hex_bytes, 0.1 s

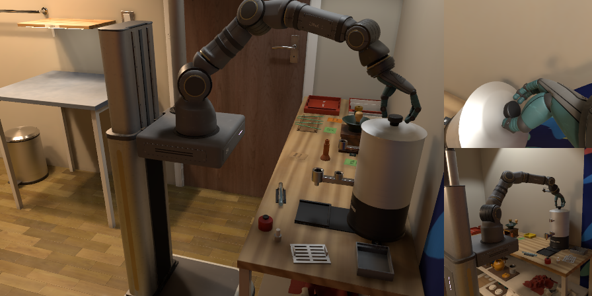R 430 332 904, 0 100 0, 84 0 -54, 41, tips 13 12 105, 20 65 105, 5 66 106. Base. Camera 661, 0 42 91, 100 1 0

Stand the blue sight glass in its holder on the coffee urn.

8047FF7828008008007EA800800800800800800800800800800800800
